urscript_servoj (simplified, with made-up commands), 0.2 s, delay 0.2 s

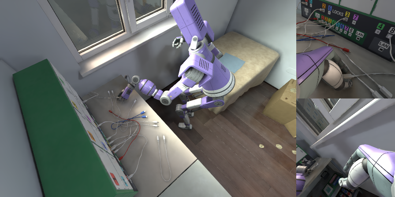R joints -9 16 62 136 111 -74 21, 277 -282 127, 22 91 -36, 97 -24 0, 13, tips 15 27 124, 15 66 125, 6 44 74, -10 41 66. L joints 58 11 -13 91 -37 -87 123, 640 326 13, 75 16 -65, 21 -98 0, 11, tips 15 -28 124, 15 -65 125, 6 -44 74, -10 -40 66. Torso joints 343. Base. Camera 135 865 1006, 22 -50 -84, -95 -29 -7
right: servoj([-0.1499, 0.2753, 1.0758, 2.3756, 1.9331, -1.2984, 0.3626])
right: rq_move(221)
right: set_thumb([0.015, 0.027, 0.124])
right: set_index([0.015, 0.066, 0.125])
right: set_middle([0.006, 0.044, 0.074])
right: set_ring([-0.010, 0.041, 0.066])
left: servoj([1.0056, 0.1984, -0.2214, 1.5852, -0.6482, -1.5100, 2.1524])
left: rq_move(225)
left: set_thumb([0.015, -0.028, 0.124])
left: set_index([0.015, -0.065, 0.125])
left: set_middle([0.006, -0.044, 0.074])
left: set_ring([-0.010, -0.040, 0.066])
set_torso([0.343])
set_base([0.000, 0.000, 0.0000])

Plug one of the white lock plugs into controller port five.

right: rq_move(223)
right: set_index([0.015, 0.067, 0.125])
right: set_middle([0.006, 0.043, 0.074])
left: servoj([1.0062, 0.1986, -0.2217, 1.5831, -0.6484, -1.5092, 2.1529])
left: rq_move(252)
left: set_thumb([0.015, -0.036, 0.125])
left: set_index([0.015, -0.058, 0.126])
